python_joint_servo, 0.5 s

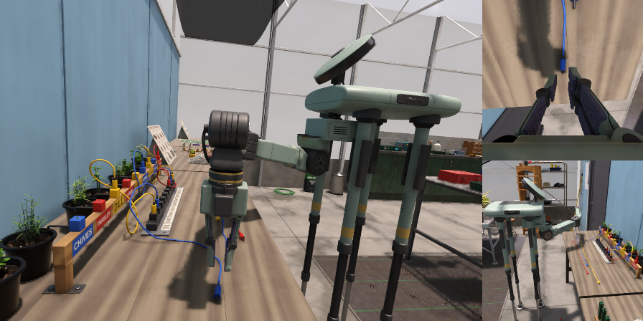R joints -23 99 -85 59 96 -98 -2, 617 523 909, 0 2 -100, -100 8 0, 19. Torso joints 614. Base. Camera 654 966 1174, -14 -98 -16, -99 13 8
arm.servo_j([-0.399, 1.734, -1.479, 1.036, 1.667, -1.712, -0.036])
arm.gripper.move(0.019)
torso.move(0.614)
base.move(0.000, 0.000, 0.000)

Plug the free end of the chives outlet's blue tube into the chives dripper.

arm.servo_j([-0.394, 1.702, -1.485, 1.059, 1.642, -1.681, 0.015])
